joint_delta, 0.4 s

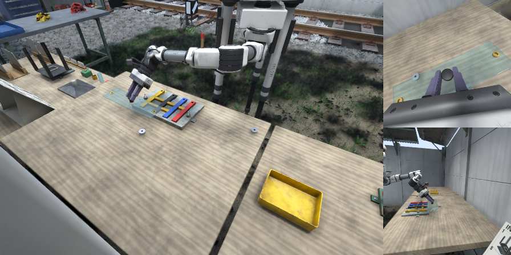R joints 22 104 99 102 126 74 -91, 514 -594 111, 54 -50 -68, -68 -74 0, 27. Torso joints 622. Base. Camera 1218 -251 615, -72 -6 -70, -8 100 0

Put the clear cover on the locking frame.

R396527479711509557404473 T502 B500500500
